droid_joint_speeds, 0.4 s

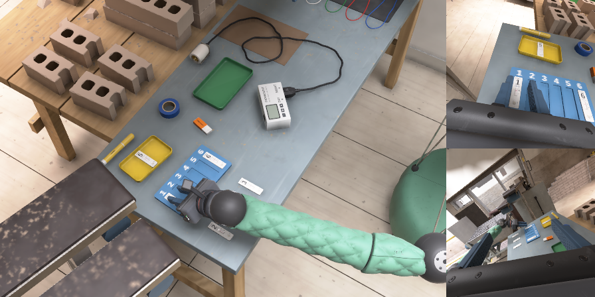R joints -7 82 20 133 62 -21 -133, 672 -386 317, 86 51 -7, 47 -83 -30, 110. L joints 69 17 -58 61 -97 49 -29, 1090 -42 54, 45 -70 -56, -84 -54 0, 29. Torso joints 547. Camera 1200 737 1424, -17 -53 -83, -94 34 -3

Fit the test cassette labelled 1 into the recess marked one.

[0.00, 0.00, 0.00, 0.00, 0.00, 0.00, 0.00, 0.00, 0.07, 0.20, -0.02, 0.43, -0.09, 0.11, 0.37, 0.57, 0.000]
